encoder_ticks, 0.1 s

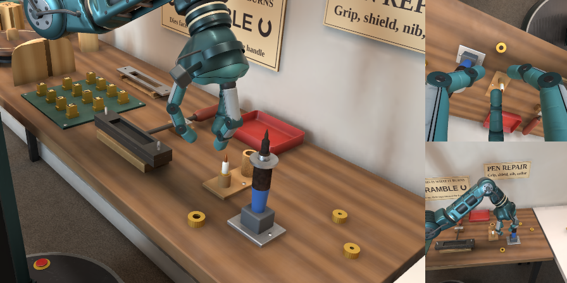R joints 15 14 105 -18 -83 -155, 484 -138 171, 0 0 -100, -73 68 0, 36, tips 0 -27 152, 23 13 153, -22 13 152. Torso joints 771. Base. Camera 622 -767 507, -18 86 -48, 97 23 5
2214,2210,3246,1847,1099,282,36,0,-27,152,23,13,153,-22,13,152,771,0,0,2048

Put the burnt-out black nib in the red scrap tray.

2187,2294,3228,1806,1015,310,36,0,-26,153,23,13,153,-23,13,152,771,0,0,2048
